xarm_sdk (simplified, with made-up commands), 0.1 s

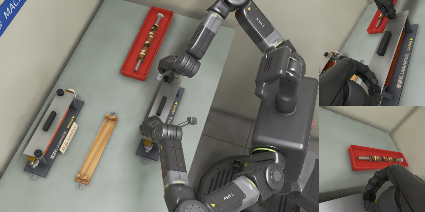R 487 -126 116, 0 0 -100, 75 -66 0, 18, tips 14 31 124, 24 63 125, 6 65 125, -9 40 59, -21 40 54. L 442 131 117, 0 0 -100, -75 66 1, 18, tips 17 -31 123, 24 -63 124, 6 -65 125, -10 -41 58, -21 -41 52. Base. Camera 219 784 1456, 16 -49 -85, -95 -33 1
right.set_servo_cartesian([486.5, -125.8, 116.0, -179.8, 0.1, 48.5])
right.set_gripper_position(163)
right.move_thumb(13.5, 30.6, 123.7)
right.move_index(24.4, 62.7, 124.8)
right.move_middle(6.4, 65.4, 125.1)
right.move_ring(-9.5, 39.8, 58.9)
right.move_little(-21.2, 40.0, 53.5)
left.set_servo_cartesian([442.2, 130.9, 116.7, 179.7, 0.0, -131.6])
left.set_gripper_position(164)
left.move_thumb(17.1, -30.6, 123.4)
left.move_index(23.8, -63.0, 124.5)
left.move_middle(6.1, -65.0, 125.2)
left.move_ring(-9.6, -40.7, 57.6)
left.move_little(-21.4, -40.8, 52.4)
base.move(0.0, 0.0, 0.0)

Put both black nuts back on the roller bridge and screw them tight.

right.set_servo_cartesian([487.7, -126.4, 117.0, -179.7, 0.2, 28.5])
right.set_gripper_position(33)
right.move_thumb(17.6, 48.6, 117.7)
right.move_index(22.1, 54.1, 122.4)
right.move_middle(6.0, 56.4, 121.6)
right.move_ring(-9.5, 40.3, 57.7)
right.move_little(-21.1, 40.8, 52.1)
left.set_servo_cartesian([442.7, 132.4, 118.5, 179.9, -0.2, -151.4])
left.set_gripper_position(35)
left.move_thumb(14.7, -51.4, 116.0)
left.move_index(21.9, -53.3, 121.1)
left.move_middle(5.8, -51.3, 119.0)
left.move_ring(-10.2, -41.6, 56.4)
left.move_little(-21.2, -41.2, 51.7)
base.move(-0.2, 0.1, 0.0)
